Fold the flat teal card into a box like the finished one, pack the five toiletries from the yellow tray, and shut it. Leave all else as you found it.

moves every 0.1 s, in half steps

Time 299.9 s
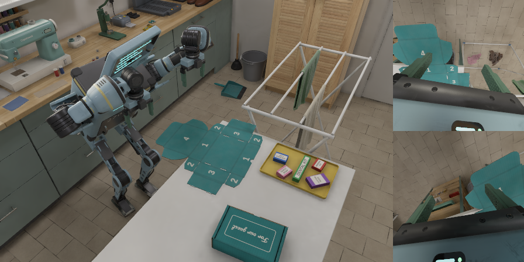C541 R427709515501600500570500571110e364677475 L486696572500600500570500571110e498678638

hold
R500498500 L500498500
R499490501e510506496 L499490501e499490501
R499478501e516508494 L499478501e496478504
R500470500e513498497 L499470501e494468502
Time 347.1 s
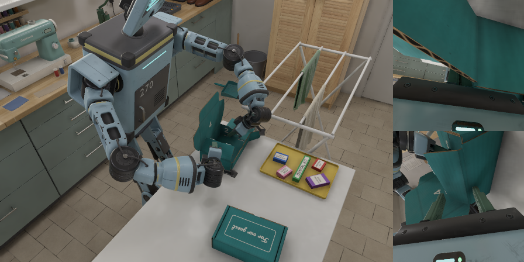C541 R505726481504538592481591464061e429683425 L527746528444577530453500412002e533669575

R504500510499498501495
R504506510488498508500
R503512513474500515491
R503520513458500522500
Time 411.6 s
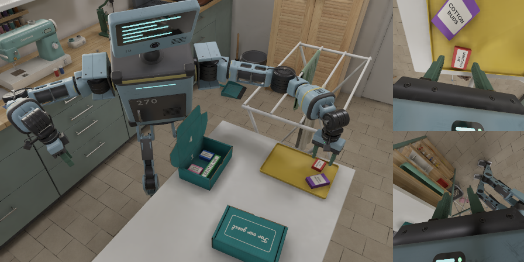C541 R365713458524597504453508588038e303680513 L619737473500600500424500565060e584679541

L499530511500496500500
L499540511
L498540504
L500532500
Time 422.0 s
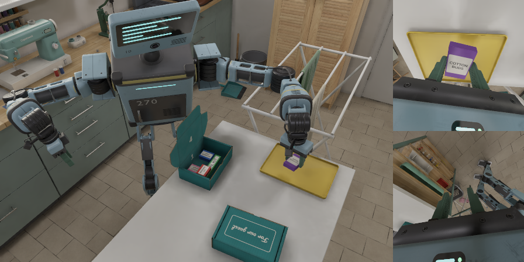C541 R365713458524597504453508588038e303680513 L583725463511599506425504566049e582675535

L393488536495416510500
L392492535498416510500
L392496535501416510500
L390498533502416509500e501496504
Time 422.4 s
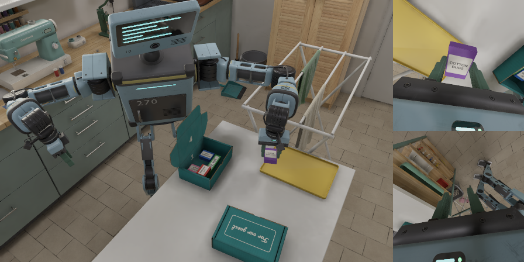C541 R365713458524597504453508588038e303680513 L563723469502600508402501518049e583676538

L388500533504416507500
L388502533507416507500
L388504533509418508500
L389502532509418508500
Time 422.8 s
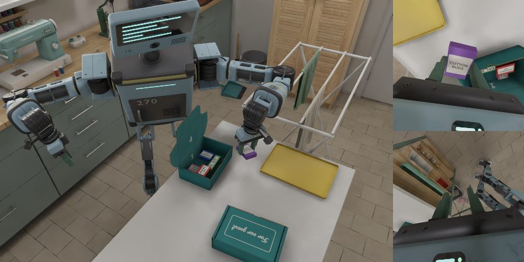C541 R365713458524597504453508588038e303680513 L537723477491599509413497451049e583675537

L388504533511422506500
L389506534511428506500e489498472
L395508532510446505500e486496467
L409510530508466503500
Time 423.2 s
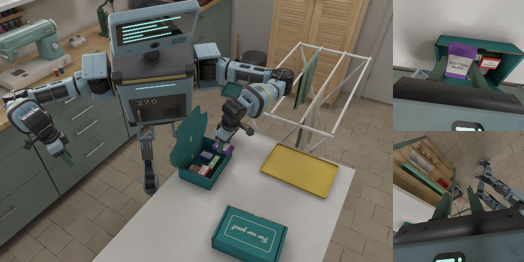C541 R365713458524597504453508588038e303680513 L514725484484598510444499417049e580675531

L422520526505480503500
L436526522501488501500
L462520515
hold
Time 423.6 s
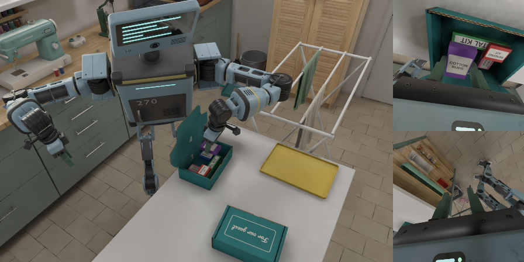C541 R365713458524597504453508588038e303680513 L503729488483598510450500413049e577678524

L500500500501500501500
hold
hold
L499526501
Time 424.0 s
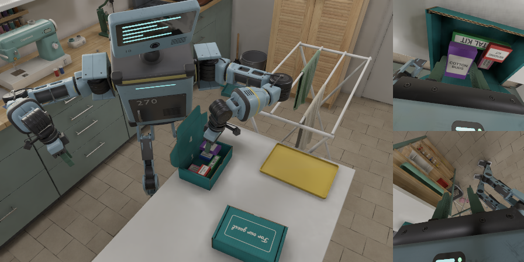C541 R365713458524597504453508588038e303680513 L503729488482598510450500413049e577678524

L500548503
L501554504
L501546501
L500534500
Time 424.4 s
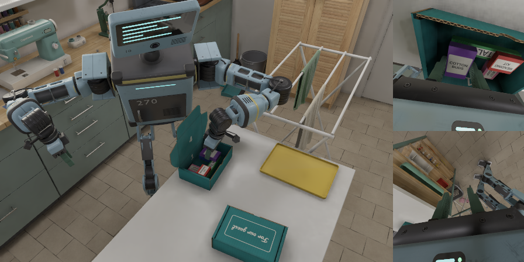C541 R365713458524597504453508588038e303680513 L503740489482598511450500413049e577682525

L500520500
L500508500
hold
hold
L500504500500500500508
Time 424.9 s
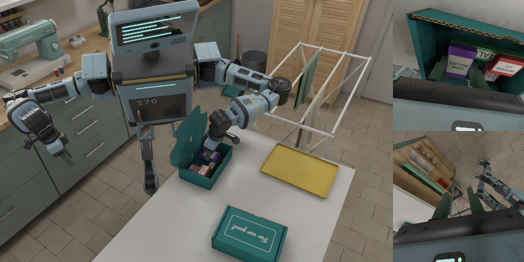C541 R365713458524597504453508588038e303680513 L503741489482598511450500413049e577683525

hold
hold
L500500500
L500490500
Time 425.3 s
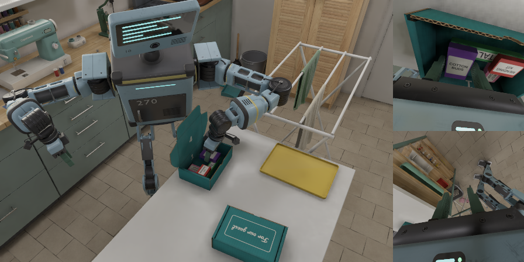C541 R365713458524597504453508588038e303680513 L503742489482598511450500413057e577684525

L500474500e501482499
L506448495
L516422488500498500500
L528404475499494501492
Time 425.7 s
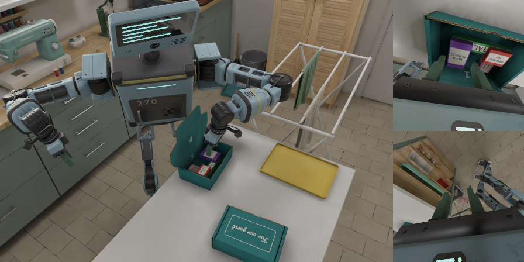C541 R365713458524597504453508588038e303680513 L505729487482598510451500413057e578678525

L541396461497488500500
L544400453496480501481
L540410449494472502500e504464510
L530424452494468505500e501466507
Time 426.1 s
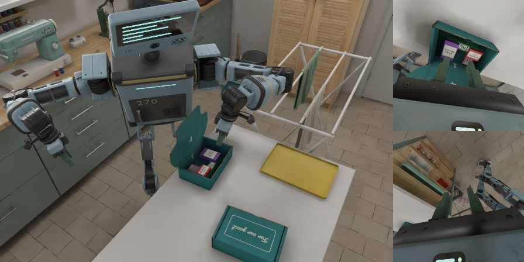C541 R365713458524597504453508588038e303680513 L514708477479598503467495406038e579671528

L517438459493466507500e499478501
L505462472494474505500e497490497
L499482487e499496499
Le499498499
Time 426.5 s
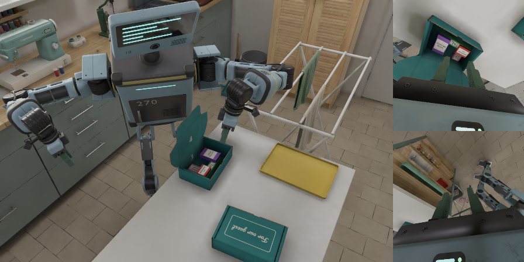C541 R365713458524597504453508588038e303680513 L515700472476597496481492402038e579667528

L500502500500500500500
hold
B500499502
B501497509
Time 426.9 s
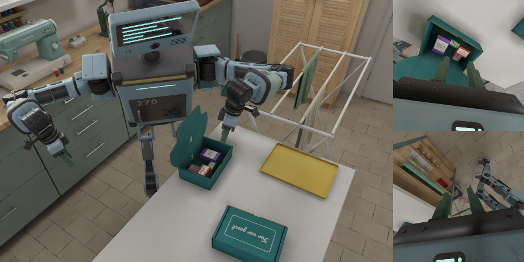C541 R365713458524597504453508588038e303680513 L515701472476597496482492402038e578668528

B503493520
B505489531
B506486541
B508483550
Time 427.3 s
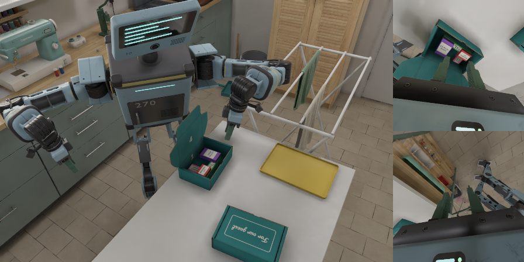C541 R372713448523597506444508582038e305680499 L520701477476597494491492401038e578668538

B509480558
B510478565
B511476571
B512474575
